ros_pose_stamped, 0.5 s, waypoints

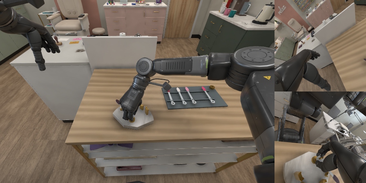R 402 -29 69, 5 7 -100, -76 65 1, 12, tips 16 34 124, 24 60 125, 6 61 124, -10 43 56, -22 42 51. L 500 239 319, 0 0 -100, -100 0 0, 96, tips 15 12 123, 21 -106 124, 4 -106 125, -13 -107 122, -28 -104 102. Camera 99 -10 519, 71 -10 -70, -13 -99 1
right_pose: {position: {x: 0.4022, y: -0.0289, z: 0.0687}, orientation: {x: -0.417, y: 0.908, z: 0.021, w: 0.037}}
right_gripper: {position: 0.0118}
right_thumb: {thumb_x: 0.0155, thumb_y: 0.0337, thumb_z: 0.1239}
right_index: {index_x: 0.0242, index_y: 0.0603, index_z: 0.1250}
right_middle: {middle_x: 0.0064, middle_y: 0.0609, middle_z: 0.1242}
right_ring: {ring_x: -0.0101, ring_y: 0.0434, ring_z: 0.0558}
right_little: {little_x: -0.0220, little_y: 0.0418, little_z: 0.0510}
left_pose: {position: {x: 0.4996, y: 0.2390, z: 0.3190}, orientation: {x: 0.707, y: -0.707, z: -0.001, w: 0.001}}
left_gripper: {position: 0.0960}
left_thumb: {thumb_x: 0.0151, thumb_y: 0.0120, thumb_z: 0.1231}
left_index: {index_x: 0.0211, index_y: -0.1056, index_z: 0.1242}
left_middle: {middle_x: 0.0040, middle_y: -0.1062, middle_z: 0.1253}
left_ring: {ring_x: -0.0125, ring_y: -0.1069, ring_z: 0.1215}
left_little: {little_x: -0.0281, little_y: -0.1044, little_z: 0.1022}

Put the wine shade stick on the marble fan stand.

right_pose: {position: {x: 0.4027, y: -0.0291, z: 0.0563}, orientation: {x: -0.417, y: 0.908, z: 0.021, w: 0.037}}
right_gripper: {position: 0.0006}
right_thumb: {thumb_x: 0.0167, thumb_y: 0.0484, thumb_z: 0.1186}
right_index: {index_x: 0.0226, index_y: 0.0529, index_z: 0.1226}
right_middle: {middle_x: 0.0061, middle_y: 0.0540, middle_z: 0.1214}
right_ring: {ring_x: -0.0102, ring_y: 0.0436, ring_z: 0.0556}
right_little: {little_x: -0.0213, little_y: 0.0410, little_z: 0.0509}
left_pose: {position: {x: 0.4995, y: 0.2390, z: 0.3192}, orientation: {x: 0.708, y: -0.706, z: -0.001, w: 0.001}}
